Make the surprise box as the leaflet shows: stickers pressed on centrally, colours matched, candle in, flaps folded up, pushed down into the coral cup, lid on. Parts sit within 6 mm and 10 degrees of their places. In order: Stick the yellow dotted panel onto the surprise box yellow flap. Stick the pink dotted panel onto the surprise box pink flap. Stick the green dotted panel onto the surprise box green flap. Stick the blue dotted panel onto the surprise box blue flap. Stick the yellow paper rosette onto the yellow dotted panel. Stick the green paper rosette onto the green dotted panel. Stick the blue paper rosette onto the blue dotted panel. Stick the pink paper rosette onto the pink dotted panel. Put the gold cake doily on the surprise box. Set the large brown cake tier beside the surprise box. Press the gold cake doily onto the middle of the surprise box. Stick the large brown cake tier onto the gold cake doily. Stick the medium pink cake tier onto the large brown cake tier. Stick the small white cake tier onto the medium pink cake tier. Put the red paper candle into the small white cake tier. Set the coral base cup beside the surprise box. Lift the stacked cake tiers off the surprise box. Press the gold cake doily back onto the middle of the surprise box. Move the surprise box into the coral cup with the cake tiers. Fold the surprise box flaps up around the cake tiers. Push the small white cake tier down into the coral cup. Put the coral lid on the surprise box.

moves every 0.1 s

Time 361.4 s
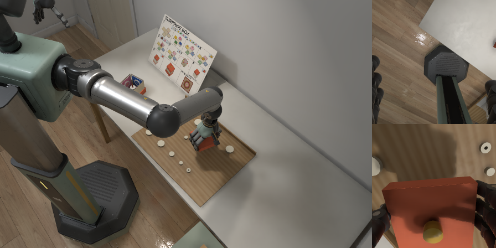C555 R524784424496600502410497456096t500440645i523554647m500554646r477554647e486677371 L347716544500600500595500469126t500576645i523426647m500426647r477426647e275640527

R453500546500491500500e509504512
R453500546499491499500t500515501e512506516
R454499546499491499500t500514501e515510522
R453499547500491500500t500513501
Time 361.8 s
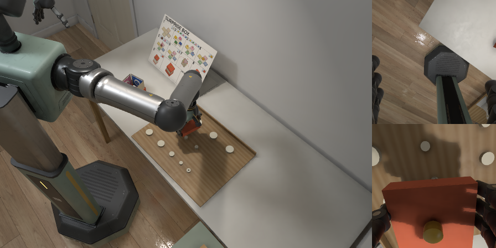C555 R504785444497600501417498444095t500440645i523554646m500554646r477554647e491680378 L346716544500600500595500469126t500576645i523426647m500426647r477426647e275640527

R454499546500491500500t500512501m500492500r500493500
R452500547500490500500i500493500
R453500547500491499500t500511502i500494501m500493501r500494501
R453500546500491499500i500495501m500494501r500495501
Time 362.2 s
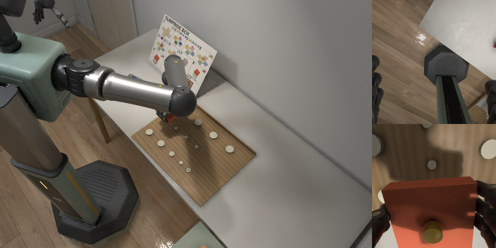C555 R483785465498600500426498433096t500440645i523554646m500554646r477554647e499685396 L347716544500600500595500469126t500576645i523426647m500426647r477426647e275640527

R452499548500491499500t500510502
R453499547500491499500t500512501e508515569
R452499547500491499500t500515501i500492500m500491500r500493500e502510575
R453498547500491499500t500517501i500491500r500492500e495502578
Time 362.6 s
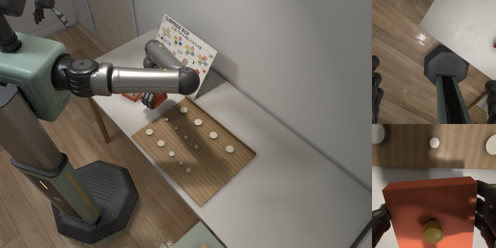C555 R463785486499600500436499423096t500440645i523554647m500554646r477554647e503692426 L347716544500600500595500469126t500576645i523426647m500426647r477426647e275640527

R451499547500491499500m500490500r500491500e488491581
R453499546500492499500t500515501e480480580
R455499543500494499500t500514501i500492501m500491501r500492501e473474575 Le501501501
R461498538501496499500t500513501r500493501e470482561
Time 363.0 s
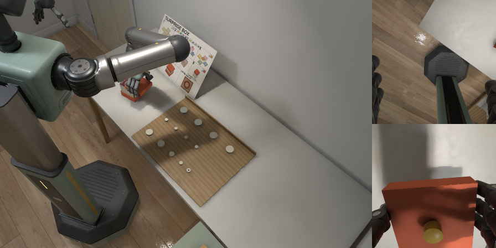C555 R444785506501600499444500417095t500440645i523554647m500554646r477554647e495685460 L346716544500600500595500469126t500576645i523426647m500426647r477426647e275640527

R468498531501498500500t500512501i500493500m500492500e475492543
R475499522r500493500
R484499515t500514501
R492499507
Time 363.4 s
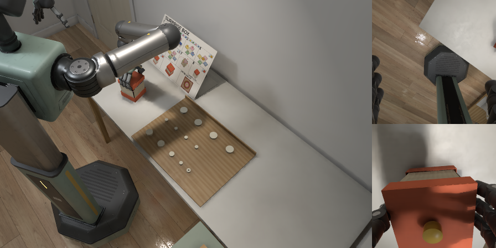C555 R435785515501600500445500417096t500440645i523553646m500553646r477554647e486683474 L346716544500600500595500469126t500576645i523426647m500426647r477426647e275640527

R497499502t500512502i500494501m500493501r500494501
Rt500511502
Rt500510501i500494501m500494501r500495500
R499500499500499500500t500512501m500493500r500494500
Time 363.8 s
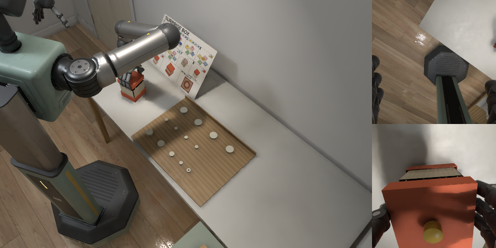C555 R434785516501600500445500416096t500440645i523554647m500554646r477554647e486683475 L346716544500600500595500469126t500576645i523426647m500426647r477426647e275640527

Rt500514501i500493500m500492500r500493500
R500500498502500500500t500515501
R501500496506501501500t500513501
R501502494509501502500
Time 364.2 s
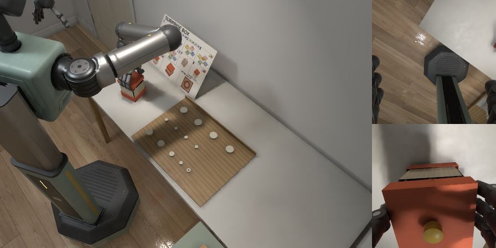C555 R434786515500600505445504417096t500440645i523554646m500554646r477554646e487683473 L346716544500600500595500469126t500576645i523426647m500426647r477426647e275640527

R501503494509500502500
R502504494508500502500t500511502i500494501m500493501r500494501
R501504497505500501500
R499503499t500510501r500495500
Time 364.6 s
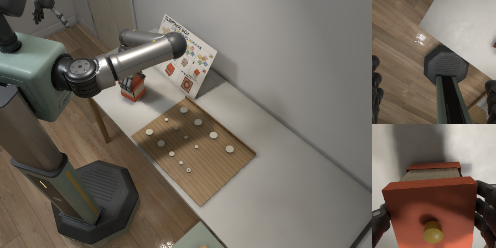C555 R435787514498599515445511417096t500440645i523554647m500554646r477554647e492686466 L346716544500600500595500469126t500576645i523426647m500426647r477426647e275640527

R498502502t500512501r500494500
R498500504t500515501i500492500m500491500r500493500
R498499504499500500500
R499499503498500499500
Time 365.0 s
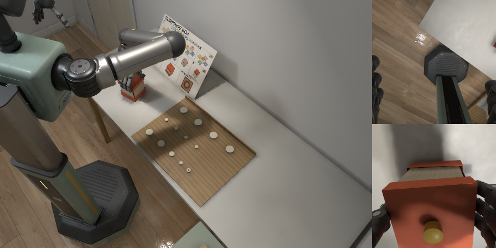C555 R434788516498599514445510417095t500440645i523554646m500554646r477554646e491686467 L346716544500600500595500469126t500576645i523426647m500426647r477426647e275640527

R499501502495500499500t500514501
R499502501492500499500
R499503501491500498500t500512501i500493500m500492500
R499503500492500498500r500494500
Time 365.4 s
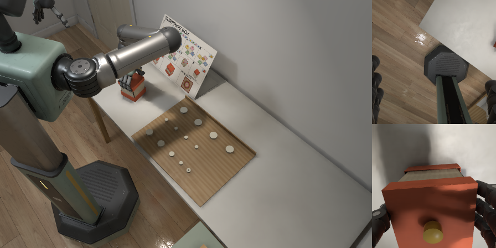C555 R434789516500600502445502416096t500440645i523554646m500554646r477554646e487686474 L346716544500600500595500469126t500576645i523426647m500426647r477426647e275640527

R499504499t500511502i500494501m500493501
R500504497t500510502m500494501r500495501
R500505497i500495501
R500505498t500510501
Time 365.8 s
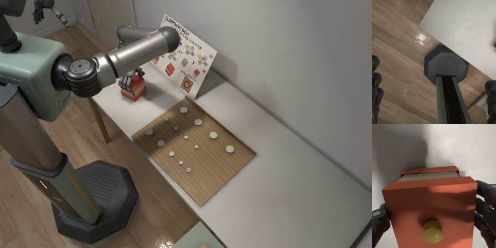C555 R434792516500600500445500416096t500440645i523554647m500554646r477554647e485687476 L346716544500600500595500469126t500576645i523426647m500426647r477426647e275640527

R500505500t500514501i500493500m500493500r500494500
R500505500t500516501i500492500m500491500r500492500
R499504499t500516501
R499503499t500515501
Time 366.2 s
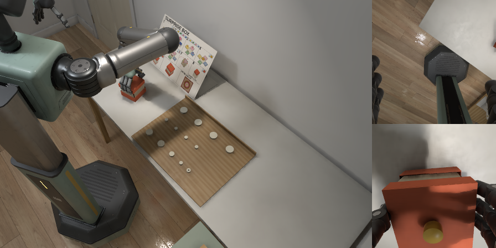C555 R434794516501600500445500416095t500440645i523554646m500554646r477554646e485688476 L346716544500600500595500469126t500576645i523426647m500426647r477426647e275640527

R500503499t500514501
R500503499t500513501i500493501m500492501r500493501
R500503499t500512501r500494501
Rt500511501i500494501m500493501
Rr500495501
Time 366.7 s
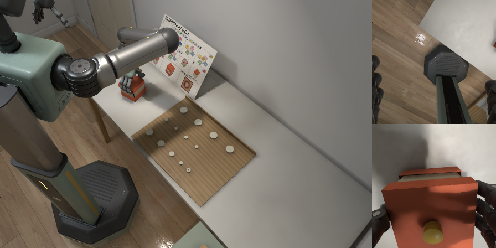C555 R434794516500600500445500416096t500440645i523554646m500554646r477554646e485689476 L346716544500600500595500469126t500576645i523426647m500426647r477426647e275640527

Rm500493501
Rt500508501i500495500m500495500r500496500
R500501498t500503500i500498500m500498500r500498500
R500500499t500499500i500501500m500501500r500501500
R500500499
R500500499500499500500t500499500i500501500m500501500r500501500
Ri500501500m500501500r500501500
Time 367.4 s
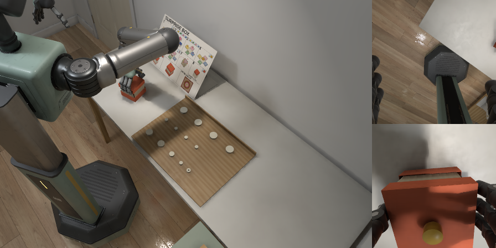C555 R434794516500600500446500416099t500438645i523555646m500555646r477555646e485689476 L346716544500600500595500469126t500576645i523426647m500426647r477426647e275640527

Rt500497500i500503500m500503500r500503500
Rt500494500i500507500m500508500r500507500
R499497499t500492500i500510500m500510500r500510500
R499489499t500493500i500512500m500512500r500510500
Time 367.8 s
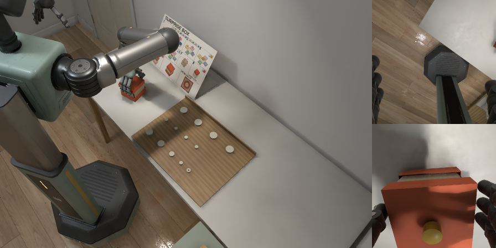C555 R434794516500600500446500416114t500432645i523563647m500563646r477563647e485689476 L346716544500600500595500469126t500576645i523426647m500426647r477426647e275640527

R500480499t500491500i500508501m500511500r500512500e501486500
R500469497i500508500m500505501r500506500
R499460496i500505500m500505500r500506500e502471496
R498457492e499463496
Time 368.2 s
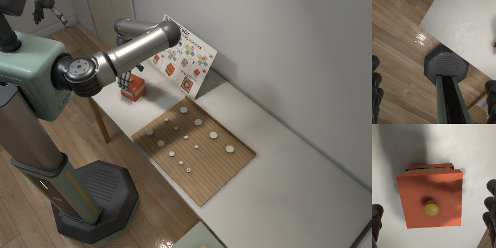C555 R434779515500600500446500416126t500425644i523573647m500573646r477573646e486680474 L346716544500600500595500469126t500576645i523426647m500426647r477426647e275640527

R497460488m500502500e498459494
R497469486e500470492
R498478487
R499488492
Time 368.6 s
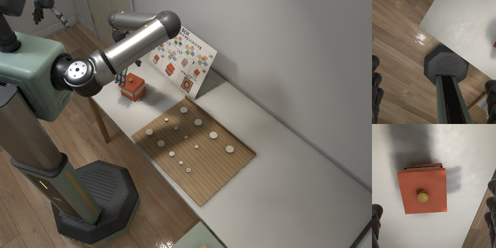C555 R433767510500600500446500416126t500424644i523574646m500574646r477574646e487667470 L346716544500600500595500469126t500576645i523426647m500426647r477426647e275640527

hold
hold
R499500499
hold
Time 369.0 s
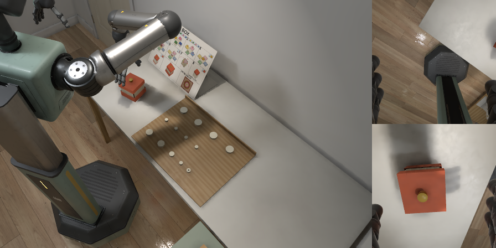C555 R433767510500600499446500416126t500424644i523574646m500574646r477574646e487666470 L346716544500600500595500469126t500576645i523426647m500426647r477426647e275640527

hold
hold
hold
hold
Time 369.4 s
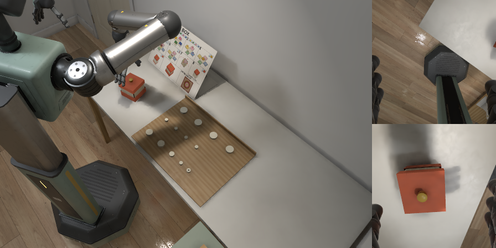C555 R433767510500600500446500416126t500424644i523574646m500574646r477574646e487666470 L346716544500600500595500469126t500576645i523426647m500426647r477426647e275640527

hold
hold
hold
hold
